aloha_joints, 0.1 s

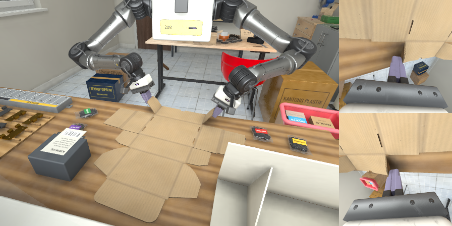R joints 41 44 -65 123 58 -73 82, 391 -106 51, 9 41 -91, -19 -89 -42, 0. L joints 54 51 -74 107 85 -69 38, 453 188 50, -8 -41 -91, -19 -89 42, 0. Torso joints 287. Base. Camera 1151 102 480, -83 -12 -54, -15 99 1
[0.943, 0.884, -1.285, 1.868, 1.478, -1.197, 0.655, 0.00, 0.710, 0.762, -1.142, 2.155, 1.021, -1.276, 1.423, 0.00, 0.287, 0.000, 0.000, 0.000]

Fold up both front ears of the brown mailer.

[0.975, 0.829, -1.317, 1.909, 1.443, -1.198, 0.760, 0.00, 0.743, 0.663, -1.156, 2.124, 0.997, -1.328, 1.475, 0.00, 0.286, 0.000, 0.000, 0.000]
